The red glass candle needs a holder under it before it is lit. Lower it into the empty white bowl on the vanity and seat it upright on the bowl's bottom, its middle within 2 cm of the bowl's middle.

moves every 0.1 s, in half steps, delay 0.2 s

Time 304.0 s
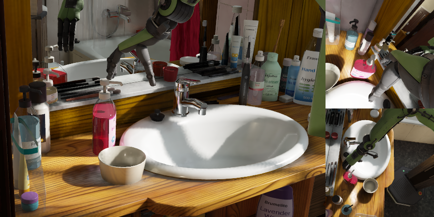C522 R486610583500600500406500533096t515488623i521606624m504606625r487607622e555508558

hold
Rm500498500
Ri498500500m500481499r500489501
Ri496500500m500456485r500458494
Ri495500500m502444462r502436467
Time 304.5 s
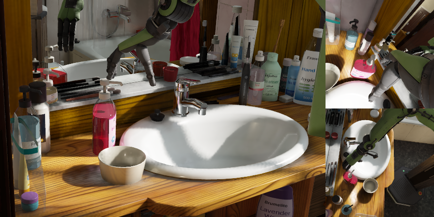C522 R486610583500600500406500533096t515488623i521606624m504605625r487607622e555508558

Ri496500500m502457456r503447447
Rm502480467r502475456
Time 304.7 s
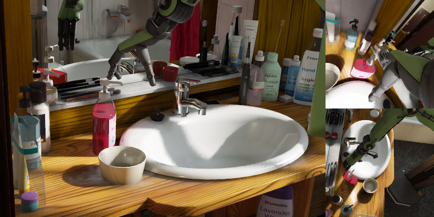C522 R486610583500600500406500533087t515488623i518605624m504575619r487580621e555508558

Rr501495477
Rm500498493r500499493
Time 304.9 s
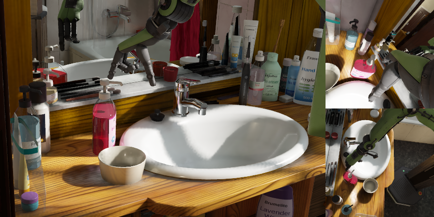C522 R486610583500600500406500533073t515488623i516605624m506546586r490540582e555508558

Rt500501500i500497501m500500495r500500494
R506498505500502504500t500509501i500486501r500501496
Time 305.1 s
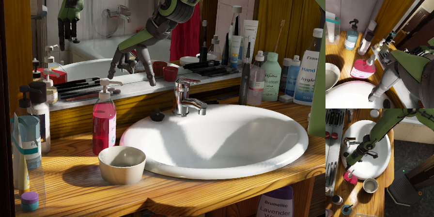C522 R486610583500600500406500533072t515488623i515605624m506543578r490540571e555508558

R515496512499508508500t500512501i500484501
R530492523499514514500t500515501i500486500
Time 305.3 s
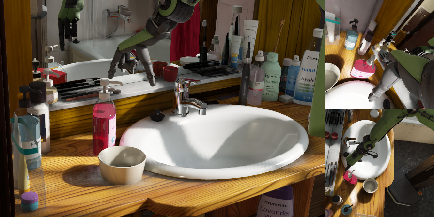C522 R486610583500600500406500533070t515489623i515604624m506543575r490539567e555508558

R543490531498518520500t500513500i500495500
R556488542499526528500t500505501i500494501
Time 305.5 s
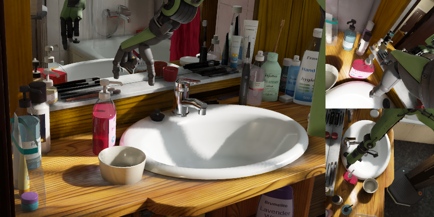C522 R488610584496600500407497536055t515497624i516591625m506544574r490540566e558508560

R565486551500532534500t500515500i500483500m500500498r500500498
R568488556500536538500t500506500i500494500m501500500r500500499
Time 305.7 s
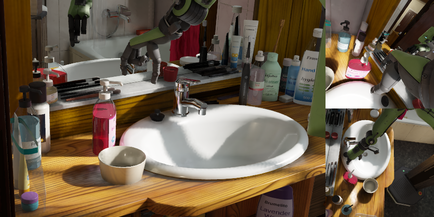C522 R493608588488599500410489543046t515505624i516588625m506544574r490540566e565509564

R568488556500540538500t500514499i500490499m500500498r500500498
R562492555500542538500t500495500i500509500m500500501r500500501
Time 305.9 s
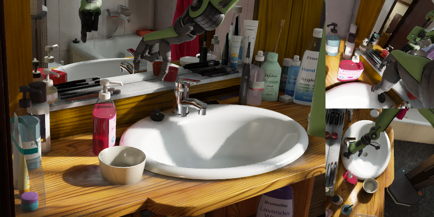C522 R499607594475597502419478554035t515511625i515578626m506544573r490540565e579513569

R557494554500546538500
R549498551500546534500t500492500
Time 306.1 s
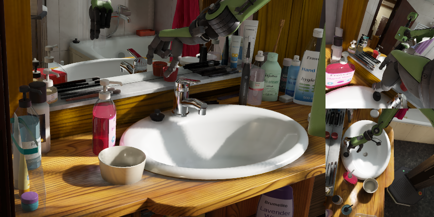C522 R505606600462592506431467565029t515516624i515576625m506544573r490540565e594521574

R541502553501548532500
R528506553497550528500e550668467
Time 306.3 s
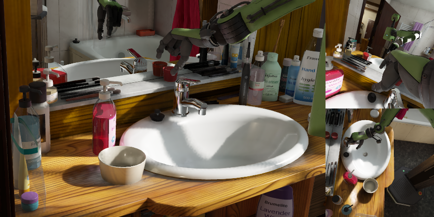C522 R511605606452586513448459575039t515510625i515584626m506544574r490540566e608534575

R518508554493554525500
R508508559490554519500
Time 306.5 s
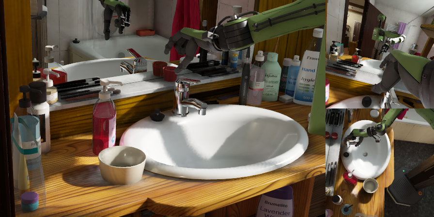C522 R514604611447582520462455581041t515509625i515585626m506544574r490540566e618551573

R497508562486554515500
R493506564481554512500
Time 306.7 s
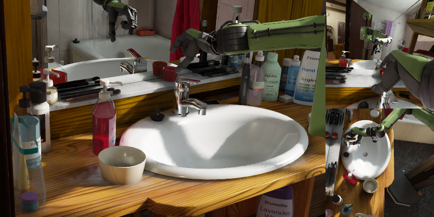C522 R516606618444577531487455589041t515509624i515585626m506544574r490540566e620567569

R493504564475552509500
R497506564471550505500
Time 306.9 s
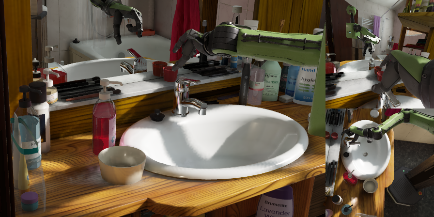C522 R516607625447576536506461592041t515509624i515585626m506544574r490540566e614581565

R499510564467548505500
R501514562466544502500
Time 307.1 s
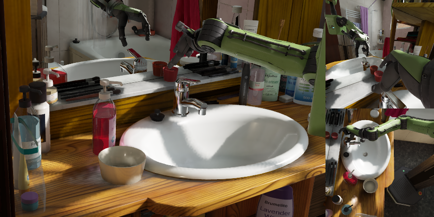C522 R515608631451579538524470592041t515509624i515585626m506544574r490540566e603590562

R504520559464540502500
R509522549466532502500
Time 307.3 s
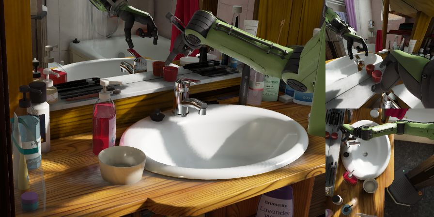C522 R514610637456583535540482590041t515509624i515585626m506544574r490540566e591592561

R510520537474524503500
R511516527482516502500
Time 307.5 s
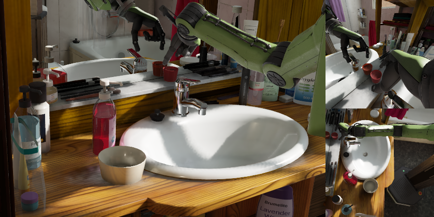C522 R514612643460587529551495586041t515509624i515585626m506544574r490540566e580590561

R508512519486510502500
R505506513490508501500
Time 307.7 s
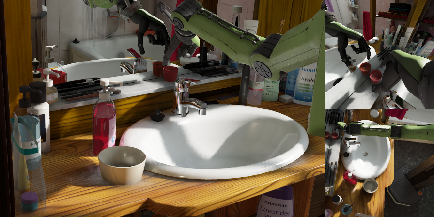C522 R515615646461589524558503582041t515509624i515585626m506544574r490540566e572586562

R503504506
R502502502498502500500
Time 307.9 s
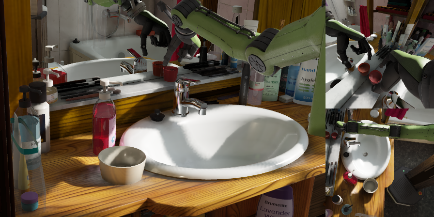C522 R515616648462590521560507579041t515509624i515585626m506544574r490540566e569583562

hold
hold
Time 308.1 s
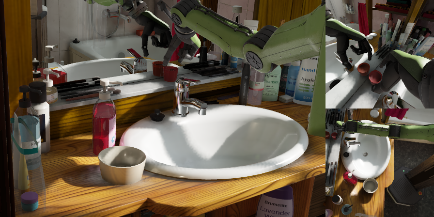C522 R516616648462590520561508579041t515509624i515585626m506544574r490540566e567581562

hold
R498508504
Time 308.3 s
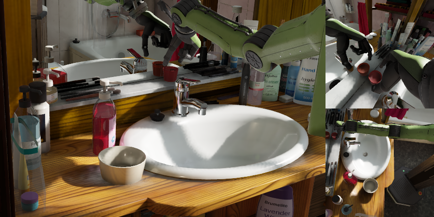C522 R516616648462590520561509579041t515509624i515585626m506544574r490540566e567581563

R497516508502498502500
R495522510502496502500
R495524506502496500500
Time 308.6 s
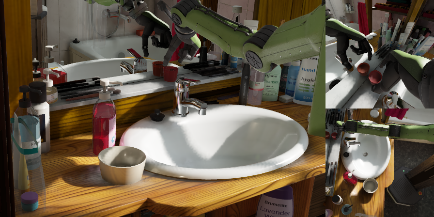C522 R516616648462590520561509579041t515509624i515585626m506544574r490540566e567581563

R496522504502496500500
R498518502
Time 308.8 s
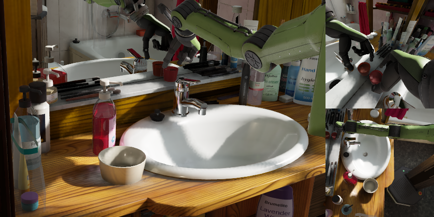C522 R515619650461590520560509580041t515509624i515585626m506544574r490540566e567581562

R500512502502498500500
R500510500
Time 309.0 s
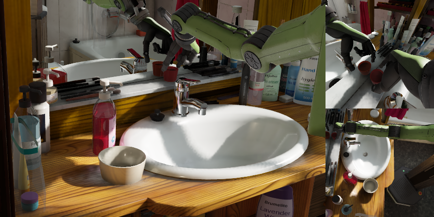C522 R515622650460590520559509581041t515509624i515585626m506544574r490540566e566581562

R500508500
hold
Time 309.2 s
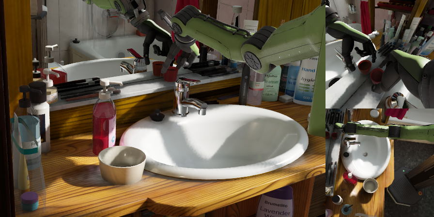C522 R515623650460589520558508581041t515509624i515585626m506544574r490540566e566582562

R500502500500500500500
hold
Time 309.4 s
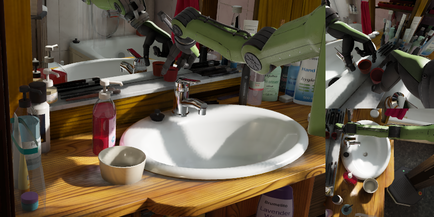C522 R515624650459589520558508581041t515509624i515585626m506544574r490540566e566582562

hold
R500500498
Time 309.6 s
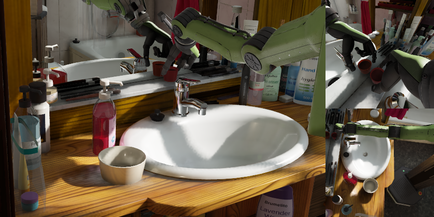C522 R515624650459589520558508581041t515509624i515585626m506544574r490540566e566582562

hold
hold
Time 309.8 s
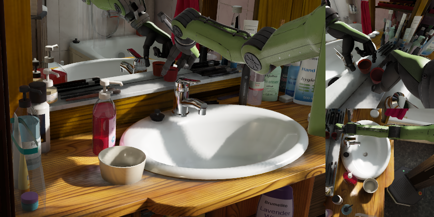C522 R515624650459589520558508581041t515509624i515585626m506544574r490540566e566582562

Rt500504500i500496500
Rt500505500
Rt500505500i500496500
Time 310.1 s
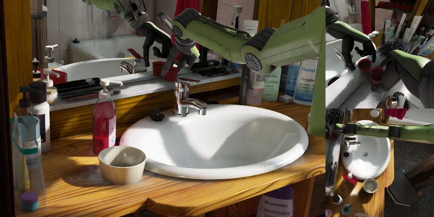C522 R515624650460589520558508581041t515509624i515585626m506544574r490540566e567582562

Rt500504500i500495500
Rt500503500i500495500
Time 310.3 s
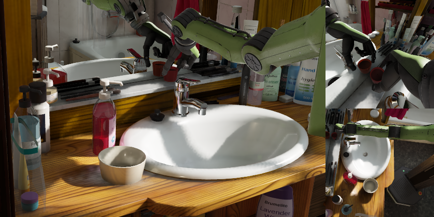C522 R515624650460589520558508581036t515512624i515582626m506544574r490540566e567582562

Rt500503500i500495500
Rt500503500i500495500
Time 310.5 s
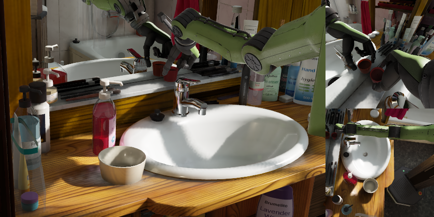C522 R515624650460589520558508581033t515514624i515579626m506544574r490540566e567582562

Rt500504500i500495500
Rt500504500i500498500
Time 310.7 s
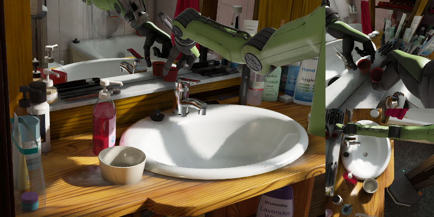C522 R515624650460589520558508581030t515516624i515577626m506544574r490540566e567582562

Rt500505499i500494499
Rt501512498i501488497m500500497r500500497
Rt501517497i502482496
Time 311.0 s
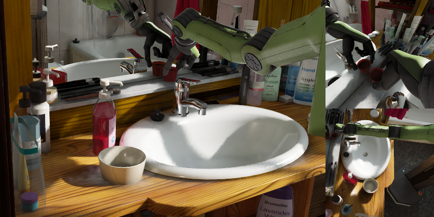C522 R515624650460589520558508581028t515517625i515575626m506544574r490540566e567582562

R500498500m500500497r500500497
R498494500t501518497i502483497m500500497r500500497
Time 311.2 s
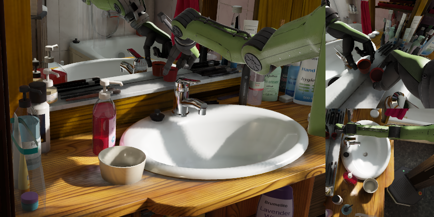C522 R515624650460589520558508581027t515517624i515574625m506544573r490540565e567582562

R498490500500498498500m500500497
R500484498m500500497r500500497
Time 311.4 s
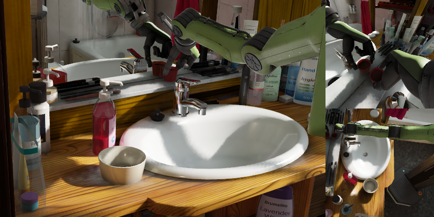C522 R515624650460589520558508581026t515518624i516573625m506544571r490540563e567582562

R503482494502500498500
R505482492502502498500m500500497r500501497
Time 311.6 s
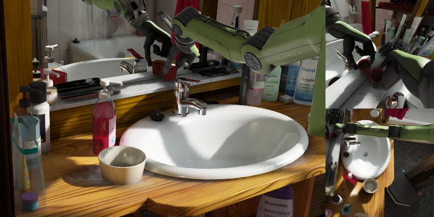C522 R515623650460590519557508582026t515518624i516574625m506544569r490540561e566582562

R505484490
R503486492500502498500
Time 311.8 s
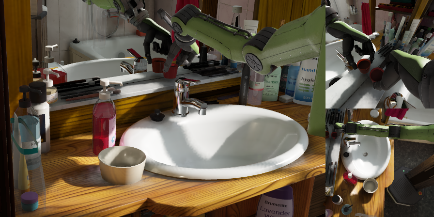C522 R515621650461590520558507581026t515518624i516574626m506544568r490540560e567582562

R503490492m500500497r500501498
R502494496
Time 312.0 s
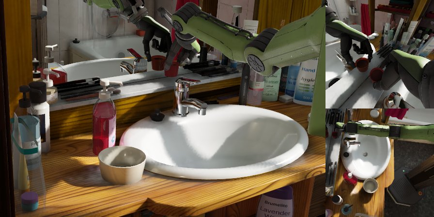C522 R515620649461590521558506581026t515518624i516574626m506544566r490541558e568583562

hold
Rm500501499r500501499
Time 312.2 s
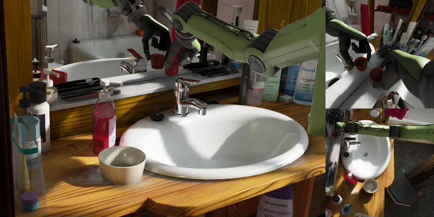C522 R516619648462590521559506581026t515518624i516573626m506544564r490542557e569583562

hold
R500496498
R504486496502500498500
R509474493504500498500
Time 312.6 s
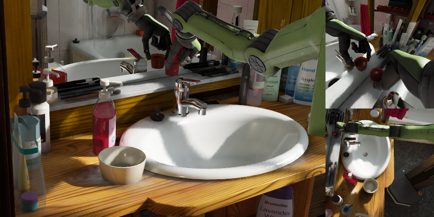C522 R516619648462590521559506581026t515518624i516574626m506544563r490542556e569583562

R509458487508500499500
R507448477510500499500
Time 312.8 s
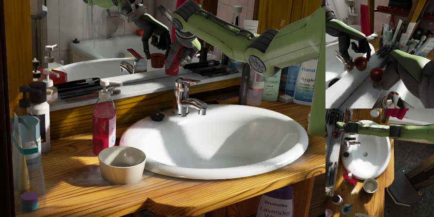C522 R516618648462590521559506581026t515518624i516573626m506545563r490543556e569583562

R493444455510494497500
R477452433510488499500
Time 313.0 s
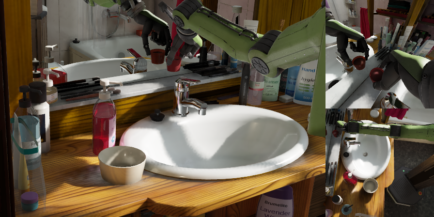C522 R517614647463590524559502581026t515518624i516573626m506545563r490543556e572584562

R465474416508484499500
R460494403504480498500
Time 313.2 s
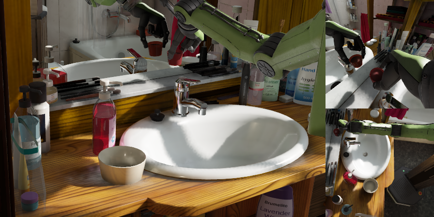C522 R517609645463589527559500581026t515518624i516574626m506545563r490543556e575586562

R459510399500478498500
R461518397498476498500
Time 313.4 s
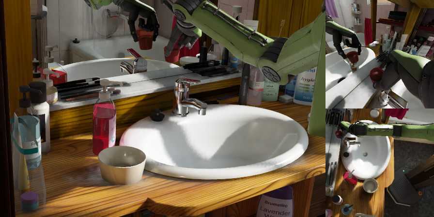C522 R515605637462588529555496584026t515518624i516574626m506545563r490543556e578589561

R465524398496476498500
R467526396496474498500
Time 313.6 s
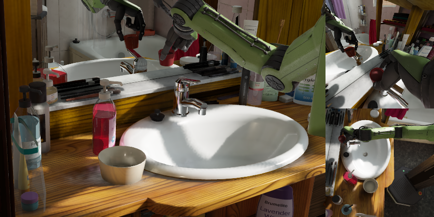C522 R511605627461588527548495587026t515518624i516573626m506545563r490543556e579593559

R471528396496472498500
R475528397494472497500
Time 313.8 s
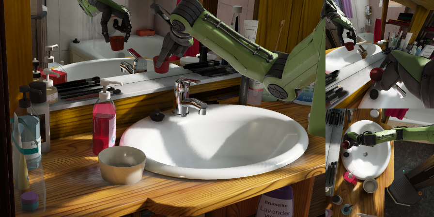C522 R507607614459589522539495592026t515518624i516573626m506545563r490543556e580597555

R477530397494472497500
R477530397494470497500
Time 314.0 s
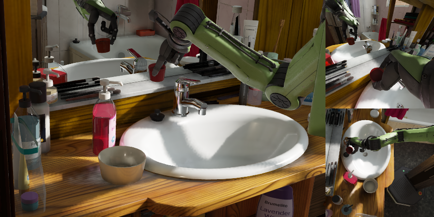C522 R504610603458589517530496595026t515518624i516573626m506545563r490543556e581601552

R479532397492468497500
R477532397492468497500t502518497i501483496
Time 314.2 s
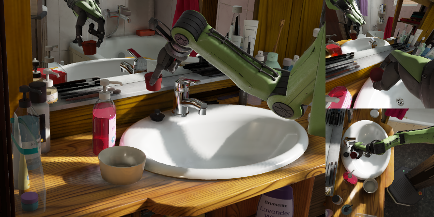C522 R502613592458590511520497598026t515518624i516574626m506545563r490543556e582606547

R475534399492468499500
R471536398492466501500
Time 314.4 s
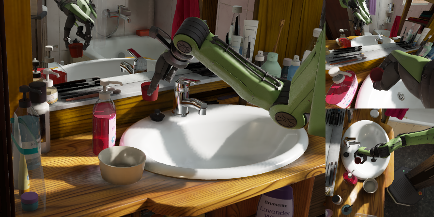C522 R500616581458591505509499600026t515518624i516574626m506545563r490543556e582610542

R464536402492466501500
R460536407494464501500
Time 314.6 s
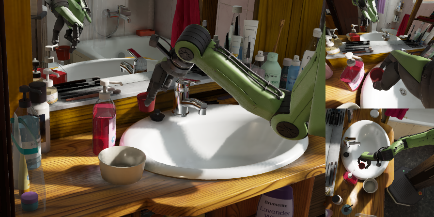C522 R498620571458591497497502600026t515518624i515573625m506545563r490543556e582614536

R457538417494468501500
R459536429494472501500
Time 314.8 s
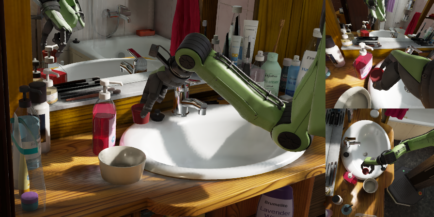C522 R494624560459590490485504599026t515518624i514573625m506545563r490543556e581618529

R466530444496478502500
R472526457498482502500
